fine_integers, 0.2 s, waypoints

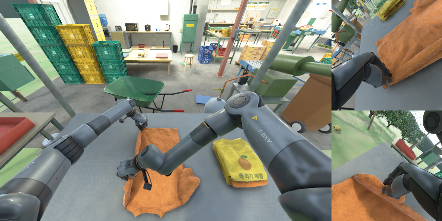R 313 176 84, 1 10 -99, 1 99 10, 0, tips 15 38 124, 24 52 125, 6 53 126, -13 47 121. L 639 171 46, -1 10 -100, -9 99 10, 0, tips 15 -37 125, 24 -50 125, 6 -51 126, -13 -48 121. Base. Head 0 42. Camera 134 0 671, 74 0 -67, 0 -100 0
31341,17617,8363,96,31292,1594,0,1513,3784,12370,2386,5162,12528,560,5283,12603,-1258,4736,12136,63917,17142,4641,1376,-31308,-1564,0,1524,-3721,12467,2375,-5035,12489,560,-5141,12599,-1264,-4798,12115,0,0,0,-14,7327

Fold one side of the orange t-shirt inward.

31405,15843,7985,112,31225,2622,22,2329,7844,10132,2192,2631,11239,560,3679,11701,-1269,4800,12125,63950,16528,4541,1242,-31309,-2187,0,2357,-8149,9999,2195,-2561,11157,560,-3596,11776,-1300,-4787,12116,3,0,2,-14,7333
